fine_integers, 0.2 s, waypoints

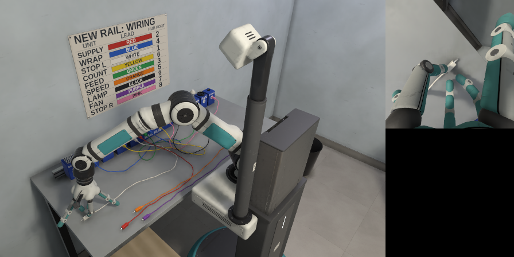R 425 546 35, 0 15 -99, 98 -18 -2, 26, tips 0 -20 146, 111 -36 131, 13 17 146, -13 17 146, -112 -36 130. Base. Camera -408 812 969, 57 -60 -57, -72 -69 1
42498,54602,3490,-23218,-19359,-1541,2617,0,-2026,14582,11093,-3603,13098,1264,1738,14630,-1274,1733,14608,-11233,-3636,12973,0,0,0

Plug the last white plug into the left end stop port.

42359,54702,1951,-23158,-19301,-1536,2449,0,-1917,14657,11288,-3746,12920,1201,1696,14648,-1215,1691,14624,-11246,-3635,12861,-6,2,1
